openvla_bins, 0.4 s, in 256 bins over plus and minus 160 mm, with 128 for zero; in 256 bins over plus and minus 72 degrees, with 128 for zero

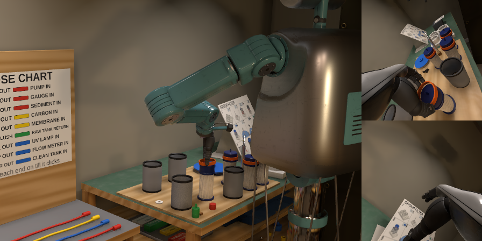R 403 -101 2079, -48 64 60, -52 -76 40, 96, tips 15 -12 123, 21 106 124, 4 106 125. L 98 142 1730, -4 98 20, -4 20 -98, 57, tips 15 -11 124, 24 -83 125, 7 -83 125. Base. Camera 658, 3 -98 -21

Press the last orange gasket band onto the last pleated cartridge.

128 128 128 128 128 128 255 128 128 128 128 128 128 128 128 128 128 128 128 128 128 128 112 128 126 128 128 131 128 128 131 128 128 128 128
